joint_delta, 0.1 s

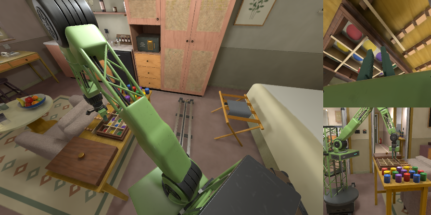R joints -15 40 117 0 23 -86, 734 187 61, 0 0 -100, 98 20 0, 20. Torso joints 609. Base. Camera 6 146 754, 58 -42 -70, -59 -81 0

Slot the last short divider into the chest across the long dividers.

R500506480501514409500 B500500500
